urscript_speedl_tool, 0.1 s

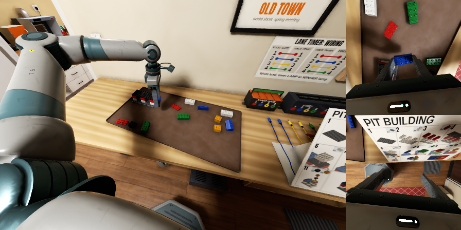R 543 246 80, 0 100 0, 92 0 -39, 128. L -89 415 519, 0 100 0, -4 0 -100, 62. Base. Head 23 46. Camera 499, 0 72 70, 100 0 0

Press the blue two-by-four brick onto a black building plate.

speedl(in_tool([0.001, -0.005, -0.002, 0.00, 0.00, 0.00]), a=5) # right
rq_move(0) # right
speedl(in_tool([-0.184, -0.132, -0.034, 0.03, 0.02, 0.42]), a=5) # left
rq_move(151) # left
set_base([0.000, 0.000, 0.00])
set_head([0.00, 0.00])
